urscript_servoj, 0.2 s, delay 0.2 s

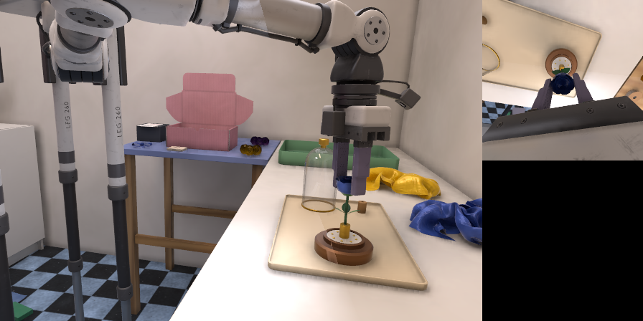R joints 33 101 -97 88 -82 83 3, 804 103 120, 5 -3 -100, 78 -62 5, 39. Torso joints 635. Camera 954 -413 263, -56 80 -21, 82 58 3
servoj([0.5693, 1.7632, -1.7013, 1.5422, -1.4277, 1.4467, 0.0526])
rq_move(165)
set_torso([0.635])

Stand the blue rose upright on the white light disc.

servoj([0.5698, 1.7594, -1.7000, 1.5371, -1.4223, 1.4479, 0.0467])
rq_move(134)
